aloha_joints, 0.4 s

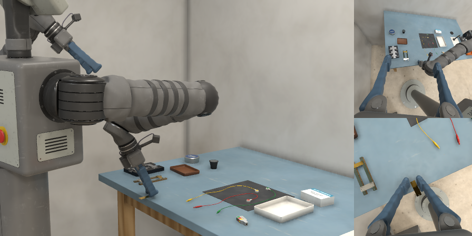R joints 87 14 -112 114 -155 106 101, 456 -41 841, 38 -20 -90, -47 -88 0, 20. L joints 83 58 -31 141 -123 117 17, 394 174 1242, 57 -41 -71, -47 -87 13, 124. Camera -656 -1176 1387, 73 66 -18, 67 -74 0
[1.446, 1.008, -0.544, 2.459, -2.150, 2.043, 0.296, 1.00, 1.518, 0.243, -1.961, 1.991, -2.714, 1.854, 1.760, 0.16]

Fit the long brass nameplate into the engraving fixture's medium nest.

[1.446, 1.008, -0.544, 2.459, -2.150, 2.043, 0.296, 1.00, 1.625, 0.160, -2.143, 2.158, -2.835, 1.785, 1.859, 0.16]
